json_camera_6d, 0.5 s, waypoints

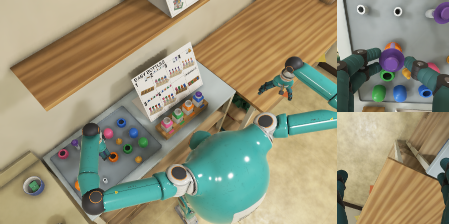R 535 -88 1407, -1 49 87, -95 -27 13, 126, tips 0 -75 146, 12 74 147, -12 74 147. L -324 197 1368, -1 50 87, -68 -64 36, 30, tips 0 24 146, 12 -24 147, -12 -23 146. Base. Camera 1453, 2 -49 -87
{"right": {"position": [0.535, -0.088, 1.407], "rotation": [-0.297, 0.831, -0.470, -0.955, -0.266, 0.135], "gripper": 0.126, "thumb": [0.000, -0.075, 0.146], "index": [0.012, 0.074, 0.147], "middle": [-0.012, 0.074, 0.147]}, "left": {"position": [-0.324, 0.197, 1.368], "rotation": [-0.736, 0.582, -0.347, -0.677, -0.642, 0.359], "gripper": 0.030, "thumb": [0.000, 0.024, 0.146], "index": [0.012, -0.024, 0.147], "middle": [-0.012, -0.023, 0.146]}, "base": [0.000, 0.000, 0.000]}

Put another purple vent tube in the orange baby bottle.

{"right": {"position": [0.536, -0.088, 1.407], "rotation": [-0.298, 0.831, -0.470, -0.954, -0.267, 0.134], "gripper": 0.126, "thumb": [0.000, -0.075, 0.146], "index": [0.012, 0.074, 0.147], "middle": [-0.012, 0.074, 0.147]}, "left": {"position": [-0.160, 0.072, 1.390], "rotation": [-0.736, 0.586, -0.340, -0.677, -0.639, 0.364], "gripper": 0.016, "thumb": [0.000, 0.020, 0.145], "index": [0.012, -0.021, 0.146], "middle": [-0.012, -0.021, 0.146]}, "base": [0.000, 0.000, 0.000]}
